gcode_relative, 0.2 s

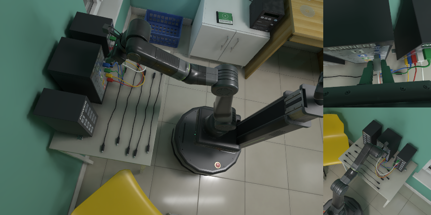R 708 -34 1026, 56 1 -83, 1 -100 0, 17. Base. Camera 486 435 1754, -4 -37 -93, -98 -17 11

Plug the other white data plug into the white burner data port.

G91 G1 X-0.5 Y-0.1 Z0.4 A-0.1 B0.5 C0.0 S0.0
